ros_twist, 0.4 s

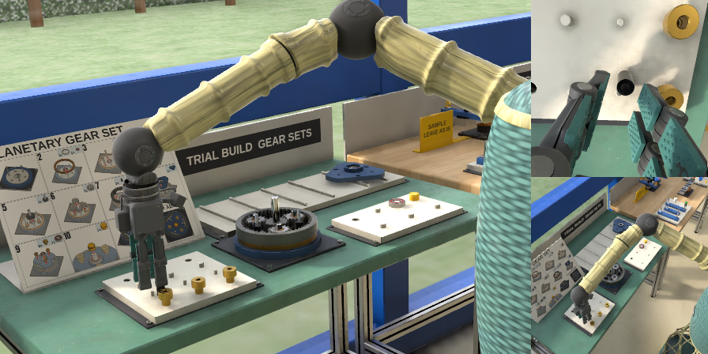R 758 189 63, 0 0 -100, -86 51 0, 31. Camera -224 1076 615, 59 -75 -28, -79 -61 -6

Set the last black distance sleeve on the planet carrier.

twist: {linear: {x: 0.000, y: 0.000, z: 0.000}, angular: {x: -0.01, y: 0.00, z: 0.00}}
gripper: {position: 0.008}
